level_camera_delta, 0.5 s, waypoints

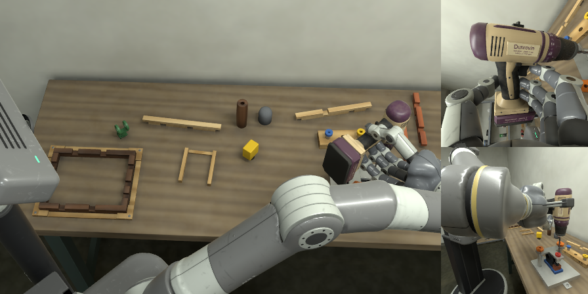R 331 990 699, -62 18 77, 16 98 -10, 35, tips 0 -40 175, 30 38 179, 0 18 176, -30 21 176. Base. Camera 1282, -1 82 57, 100 1 0

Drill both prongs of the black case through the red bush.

R499519500500500499485t500521494i500498500m500482494r500484494 B500500500
